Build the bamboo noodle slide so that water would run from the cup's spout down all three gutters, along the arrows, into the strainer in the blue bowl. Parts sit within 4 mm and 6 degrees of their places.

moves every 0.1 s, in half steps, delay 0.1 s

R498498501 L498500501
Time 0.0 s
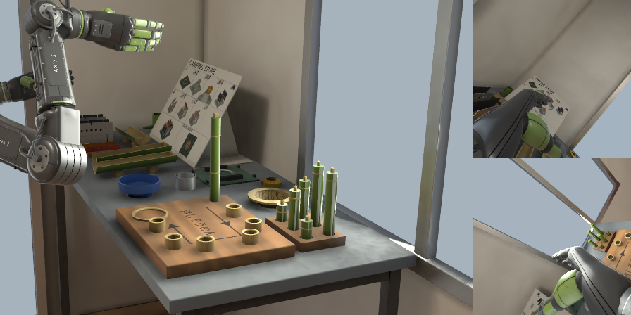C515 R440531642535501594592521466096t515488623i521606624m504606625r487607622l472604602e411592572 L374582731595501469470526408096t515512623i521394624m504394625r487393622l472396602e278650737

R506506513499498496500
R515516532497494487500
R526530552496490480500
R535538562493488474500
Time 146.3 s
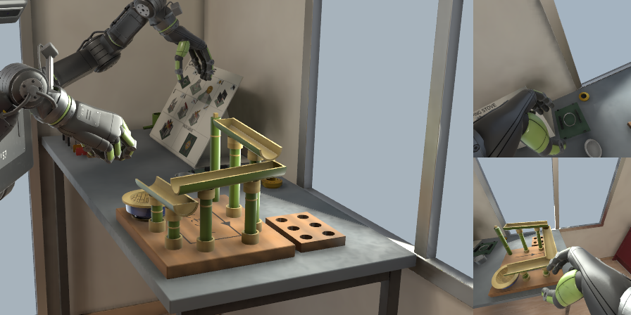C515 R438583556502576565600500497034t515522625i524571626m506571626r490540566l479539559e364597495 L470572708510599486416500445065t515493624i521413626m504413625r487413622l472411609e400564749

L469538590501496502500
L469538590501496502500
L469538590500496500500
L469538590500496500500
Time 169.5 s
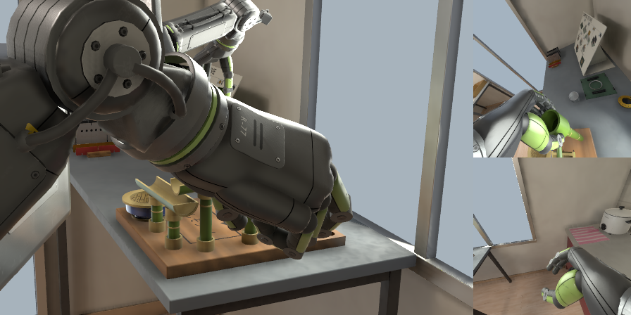C515 R500545372503576565600500496034t515522625i524571626m506571626r490540566l479539559e425559312 L485572648510599507573498431045t515484624i521425626m504424625r487431622l473428609e445542575

Li500491500m500492500r500487500l500488500
Lt500505500r500489500
Lt500501500l500497500
hold
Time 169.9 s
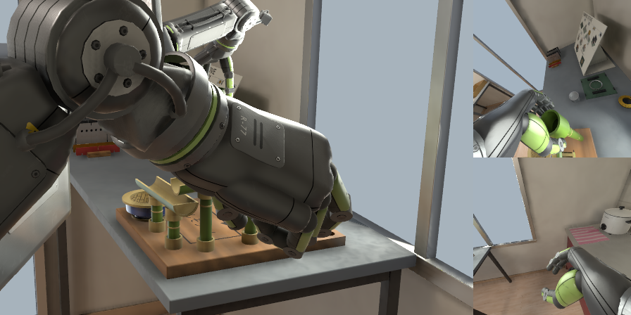C515 R500545372503576565600500496034t515522625i524571626m506571626r490540566l479539559e425559312 L485573648509599507573498431061t515492624i521416626m504415625r487416622l473416609e445542575

Ll500498500
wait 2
L500484497
L500464497
L502444490503502497500
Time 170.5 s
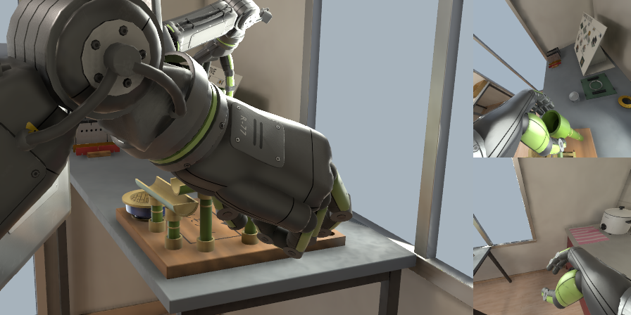C515 R500545372503576565600500496034t515522625i524571626m506571626r490540566l479539559e425559312 L485571648509599507573498431061t515491624i521415625m504415625r487415622l473413609e446542575

L506428482506508495500
L505430469511514491500
L498450454512518487500
L491468444515522484500
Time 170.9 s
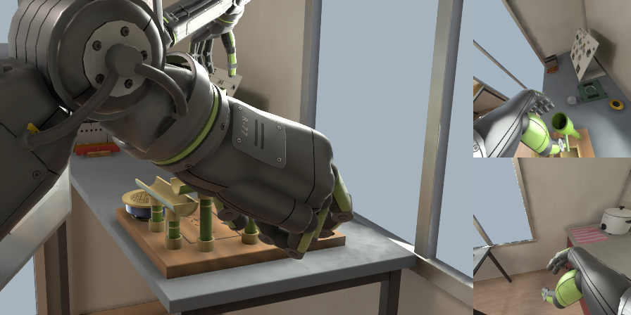C515 R500546372503576565600500496034t515522625i524571626m506571626r490540566l479539559e425559312 L487557643516598512567498426061t515491624i521415625m504415625r487415622l473413609e443541576

L485478437516526481500e401528511
Re504502502 L482484433513528478500e405534503
L479488433513528478500e411536495
L481490432512528477500
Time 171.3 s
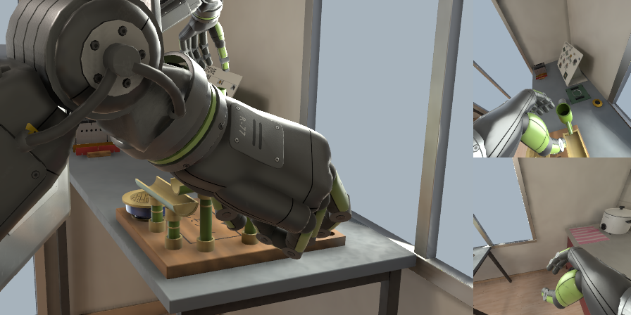C515 R500545372503576565600500496034t515522625i524571626m506571626r490540566l479539559e425560312 L484552630533592519552499414061t515491624i521415625m504415625r487415622l473413609e423547578

L479490433509528477500
L481490435509528477500
L482490439507526478500
L484492445506524479500
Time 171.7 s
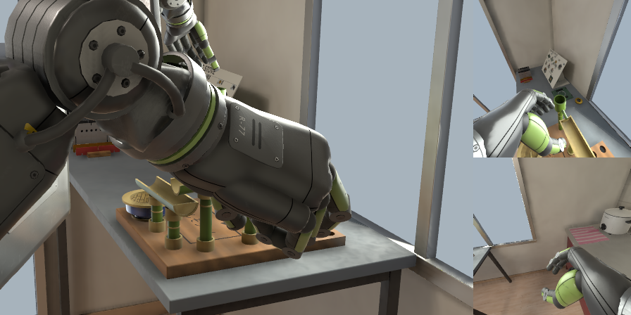C515 R500545372503576565600500496034t515522625i524571626m506571626r490540566l479539559e425560312 L481549616552583519533500406061t515491624i521415625m504415625r487415622l473413609e406555574

L488494455503520482500
L490494464501516486500e478534484
L493494474502512490500e487526488
L497498484500508494500
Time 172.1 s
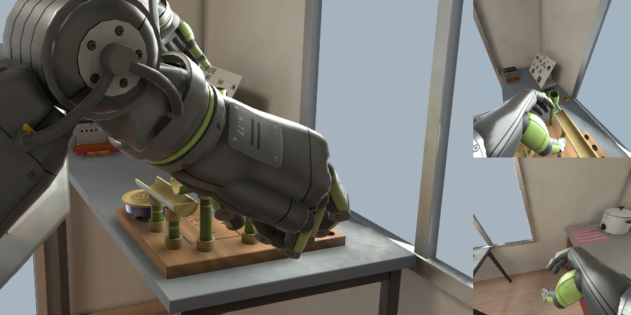C515 R500545372503576565600500496034t515522625i524571626m506571626r490540566l479539559e425560312 L478548607564576513520500402061t515491624i521415625m504415625r487415622l473413609e397563570

L499498493500504497500
hold
hold
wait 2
L502500499
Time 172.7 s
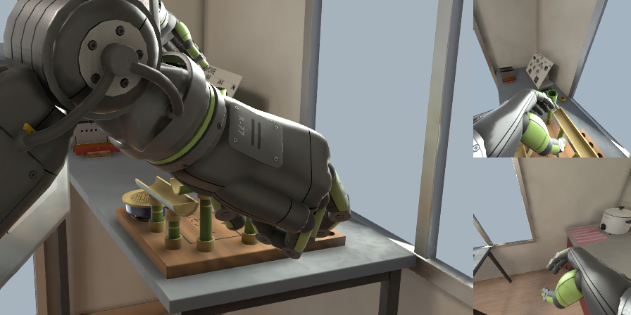C515 R500545372503576565600500496034t515522625i524571626m506571626r490540566l479539559e425560312 L478547605566574512517500402061t515491624i521415625m504415625r487415622l473413609e395565569

L504500499
hold
L503500500
hold
hold
